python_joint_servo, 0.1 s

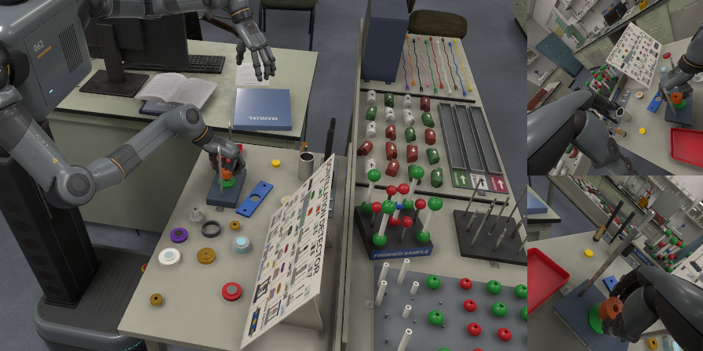R joints 31 15 -64 93 1 -73 64, 517 77 81, 0 0 -100, 98 19 0, 33, tips 17 21 123, 26 71 124, 6 70 125, -14 43 56. L joints 17 68 -6 118 80 -72 -6, 546 293 309, 1 1 -100, -76 65 0, 96, tips 17 13 122, 29 -106 123, 6 -107 125, -18 -107 121. Torso joints 754. Base. Camera 803 -921 958, -13 74 -66, 98 18 2
right.servo_j([0.538, 0.261, -1.114, 1.624, 0.017, -1.279, 1.115])
right.gripper.move(0.033)
right.move_thumb(0.017, 0.021, 0.123)
right.move_index(0.026, 0.071, 0.124)
right.move_middle(0.006, 0.070, 0.125)
right.move_ring(-0.014, 0.043, 0.056)
left.servo_j([0.292, 1.189, -0.105, 2.059, 1.388, -1.253, -0.097])
left.gripper.move(0.096)
left.move_thumb(0.017, 0.013, 0.122)
left.move_index(0.029, -0.106, 0.123)
left.move_middle(0.006, -0.107, 0.125)
left.move_ring(-0.018, -0.107, 0.121)
torso.move(0.754)
base.move(0.000, 0.000, 0.000)

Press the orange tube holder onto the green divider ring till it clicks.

right.servo_j([0.534, 0.264, -1.116, 1.625, 0.014, -1.276, 1.115])
right.gripper.move(0.018)
right.move_thumb(0.018, 0.032, 0.121)
right.move_index(0.026, 0.066, 0.123)
right.move_middle(0.006, 0.064, 0.122)
right.move_ring(-0.013, 0.043, 0.056)
left.servo_j([0.291, 1.190, -0.104, 2.060, 1.388, -1.253, -0.096])
